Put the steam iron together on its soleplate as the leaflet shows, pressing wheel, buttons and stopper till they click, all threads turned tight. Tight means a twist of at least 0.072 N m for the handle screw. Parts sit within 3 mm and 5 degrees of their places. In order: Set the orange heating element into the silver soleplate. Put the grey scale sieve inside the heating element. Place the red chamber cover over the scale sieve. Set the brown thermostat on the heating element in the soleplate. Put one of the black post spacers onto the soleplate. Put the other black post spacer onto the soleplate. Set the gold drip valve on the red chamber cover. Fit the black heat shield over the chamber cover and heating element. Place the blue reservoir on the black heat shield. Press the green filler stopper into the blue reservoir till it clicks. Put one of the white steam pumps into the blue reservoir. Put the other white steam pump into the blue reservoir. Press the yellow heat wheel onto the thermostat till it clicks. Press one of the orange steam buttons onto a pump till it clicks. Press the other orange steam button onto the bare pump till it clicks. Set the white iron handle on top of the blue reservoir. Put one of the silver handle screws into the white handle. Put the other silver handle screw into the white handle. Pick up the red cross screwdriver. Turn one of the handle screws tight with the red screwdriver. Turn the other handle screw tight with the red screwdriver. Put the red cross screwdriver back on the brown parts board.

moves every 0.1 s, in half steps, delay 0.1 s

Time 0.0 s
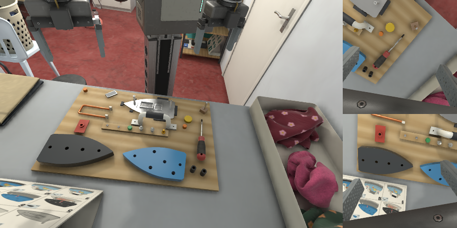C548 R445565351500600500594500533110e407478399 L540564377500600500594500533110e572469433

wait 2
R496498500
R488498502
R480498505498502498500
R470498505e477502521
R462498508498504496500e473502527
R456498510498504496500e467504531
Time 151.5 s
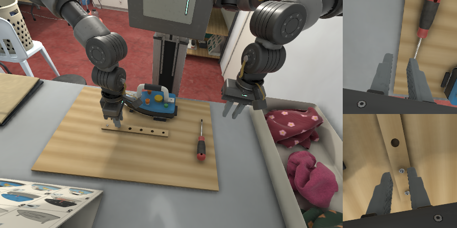C548 R462635352500600500492500400022e421533386 L559603344500600500402500519022e610514371

R500500500
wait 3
R500514500
R500528500
R500536500
R500530500
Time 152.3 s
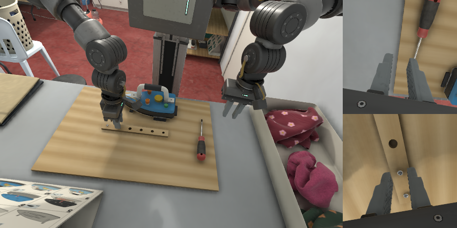C548 R462637352500600500492500400022e422535385 L559603344500600500402500519022e610514371

R500518500
hold
hold
hold
R500498500500500500477
hold
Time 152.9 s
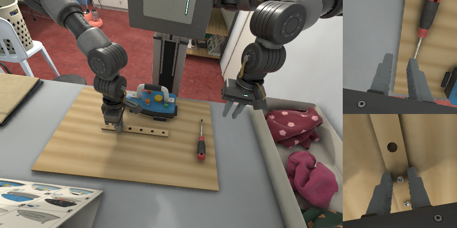C548 R462641352500600500492500400022e422538385 L559603344500600500402500519022e610514371

hold
hold
hold
hold
R500490500
R500470502
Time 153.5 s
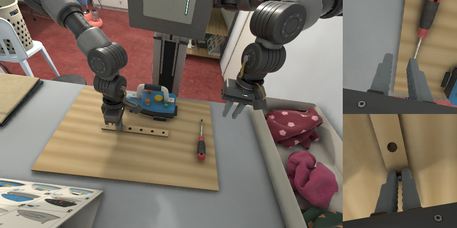C548 R462641352500600500492500400008e422538385 L559603344500600500402500519022e610514371

R512450508e506460502
R533440519
R557436534
R578434545
R588432550
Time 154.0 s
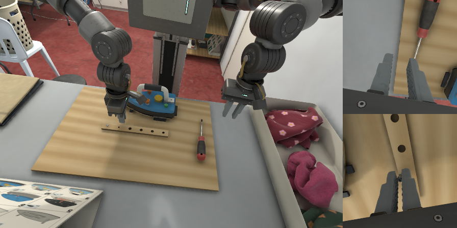C548 R468630355500600499492500400008e424529385 L559603344500600500402500519022e610514371

R592432552
R592434552
R594432554
R592432552
R592432552
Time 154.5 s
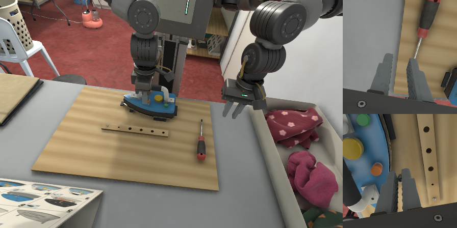C548 R489614367500600499492499400008e436519386 L559603344500600500402500519022e610514371

R590436550
R588438550
R576464545
R555504534
R533544521
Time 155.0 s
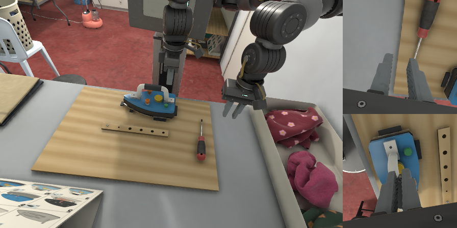C548 R508601378500600499492500400008e452510389 L559603344500600500402500519022e610514371

R514568507
R502578500
R500580500e512550490
R500572500
R500558500
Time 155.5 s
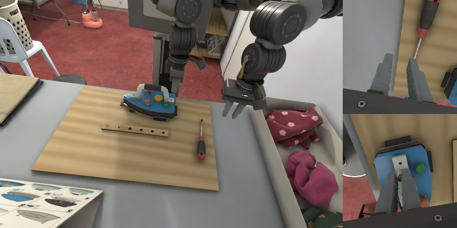C548 R514615382500600500492500400008e458520387 L559604343500600500402500519022e610514371

R500538500
hold
hold
hold
hold
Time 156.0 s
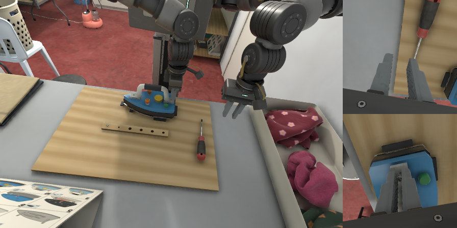C548 R514623382500600500492500400008e460526386 L559603344500600500402500519022e610514371

hold
R498502500
R498504500
R498506500
R498506500
R498508502
R500508502
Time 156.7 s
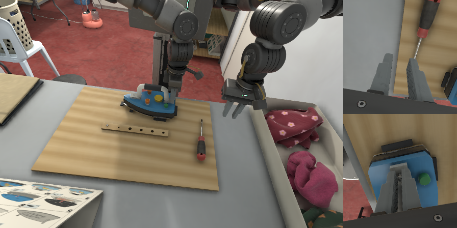C548 R514624382500600500492500400008e459526386 L559603344500600500402500519022e610514371

R500508500
R500508500
R500508500
R500506500
R500504500
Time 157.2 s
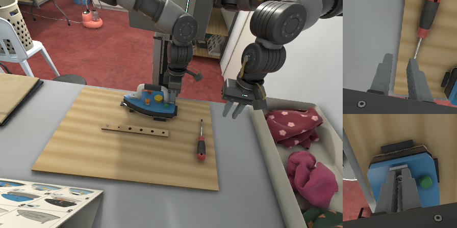C548 R514626382500600500492500400008e460528385 L559603344500600500402500519022e610514371

hold
hold
R500502500500500500510
R500502500500500500505
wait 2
R498490500
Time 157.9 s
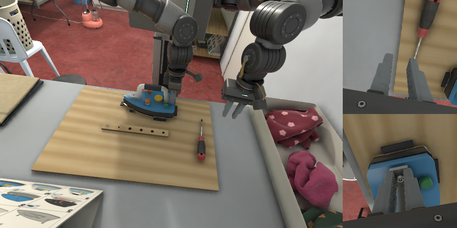C548 R514626382500600500492500400013e460528385 L559603344500600500402500519022e610514371

R498470500
R498448500
R500432502
R502426502
R500424500
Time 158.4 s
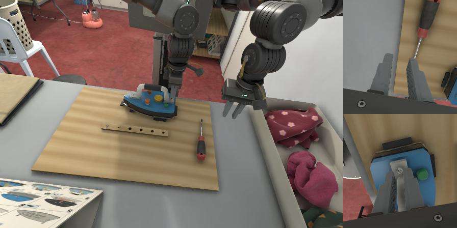C548 R514618382500600500492500400013e458522386 L559603344500600500402500519022e610514371

R500424500
R500424500
R494428498502506500500
R482436493502518500500
R459466482500538500503
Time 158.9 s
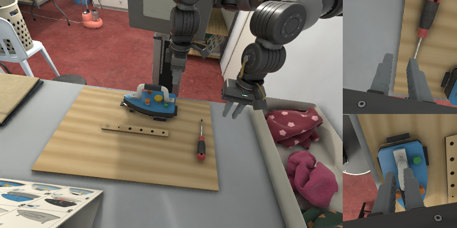C548 R514602382500600500492500400013e456510389 L559604344500600500402500519022e610514371

R435504471500560502500e446490498
R414538461500576500504e434512491
R406552458502584500500e425530487
R406556458500586500500
R408558460500586500500
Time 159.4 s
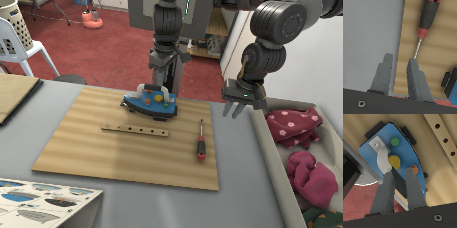C548 R499601375500600500446500416017e443510388 L559603344500600500402500519022e610514371

R408556460500586500505
R408556460500586500500
R406556458500586502500
R406556458500586502500
R408556458500586500500
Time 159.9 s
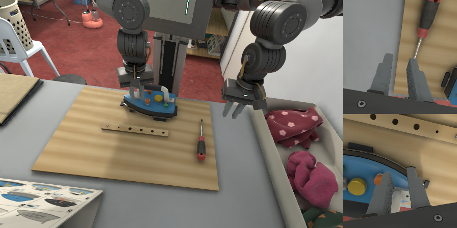C548 R479613366501600500406501465022e424523386 L559603344500600500402500519022e610514371

R408556458498586500500
R408556460500584500500
R412554462500580500500e454542512
R429550469500566500500
R457542480498542502500
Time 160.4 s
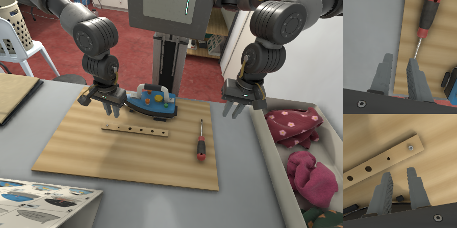C548 R458627356501600501406500533022e410535388 L559603344500600500402500519022e610514371

R480532491498520502500
hold
hold
hold
hold
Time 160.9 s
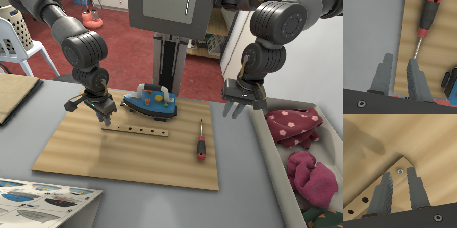C548 R450635352500600500418500557022e408540389 L559603344500600500402500519022e610514371

R500504502500512500500
R500510502500526500500
R500518502500532500500
R500524502500528500500
R500528502500518500500
R500526500
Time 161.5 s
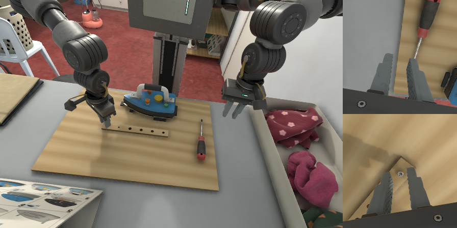C548 R450637352500600500427500568022e408543389 L559603344500600500402500519022e610514371

R500516500
hold
hold
R500500500500500500478
R500500500
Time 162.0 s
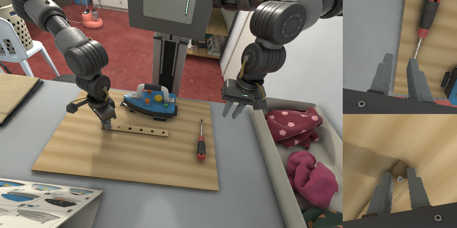C548 R450641353500600500431500572022e408546389 L559603344500600500402500519022e610514371

hold
hold
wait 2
R500496500
R500478502
R504458506500504500500
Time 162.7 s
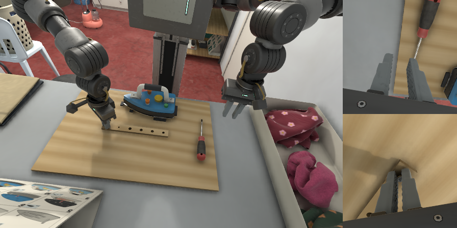C548 R450641353500600500431500573008e408546389 L559603344500600500402500519022e610514371

R517446525500520500500e490462502
R534446549500536500500e494450502
R551448574500554500500e508440500
R562448590502564500500e516442497
R566448597502572498500e526444497
